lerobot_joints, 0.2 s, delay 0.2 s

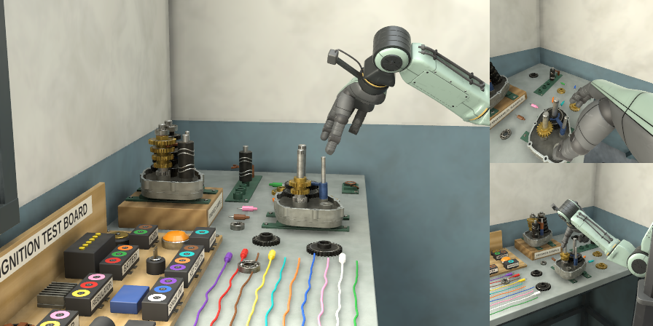R joints -75 12 107 -46 -108 100, 359 433 195, 25 30 -92, 80 -60 3, 101, tips 20 -1 149, 31 118 150, 8 119 150, -14 49 80. Torso joints 788. Base. Camera -805 1357 457, 84 -51 -21, -52 -85 0
{"j1.pos": -75.1, "j2.pos": 12.1, "j3.pos": 107.1, "j4.pos": -46.5, "j5.pos": -107.6, "j6.pos": 99.9, "grip.pos": 87, "thumb_x.pos": 19.9, "thumb_y.pos": -1.0, "thumb_z.pos": 149.4, "index_x.pos": 30.7, "index_y.pos": 118.2, "index_z.pos": 150.4, "middle_x.pos": 8.3, "middle_y.pos": 119.3, "middle_z.pos": 150.2, "ring_x.pos": -13.6, "ring_y.pos": 48.7, "ring_z.pos": 79.6, "t1.pos": 788.3, "forward.pos": 0.0, "left.pos": 0.0, "turn_left.pos": 0.0}

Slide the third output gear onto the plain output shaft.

{"j1.pos": -76.3, "j2.pos": 7.3, "j3.pos": 111.9, "j4.pos": -41.0, "j5.pos": -101.3, "j6.pos": 87.9, "grip.pos": 69, "thumb_x.pos": 19.4, "thumb_y.pos": 7.7, "thumb_z.pos": 149.1, "index_x.pos": 30.6, "index_y.pos": 107.0, "index_z.pos": 150.2, "middle_x.pos": 8.3, "middle_y.pos": 105.1, "middle_z.pos": 150.1, "ring_x.pos": -13.6, "ring_y.pos": 48.8, "ring_z.pos": 78.9, "t1.pos": 788.3, "forward.pos": 0.0, "left.pos": 0.0, "turn_left.pos": 0.0}
